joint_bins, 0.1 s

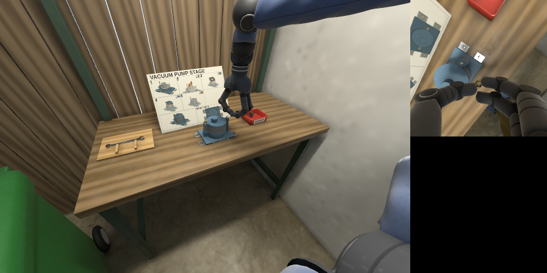R joints 140 43 -126 117 -74 32 -62, 657 -270 143, -1 1 -100, -77 -63 0, 2, tips 0 -15 159, 15 13 161, -15 6 157. Torso joints 497. Base. Head -13 39. Camera 139 -25 474, 76 -17 -63, -22 -98 0

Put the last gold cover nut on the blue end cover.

125 124 127 122 130 127 114 0 128 128 128 128 128 128 128 128 128 128 128 128 128 128 128
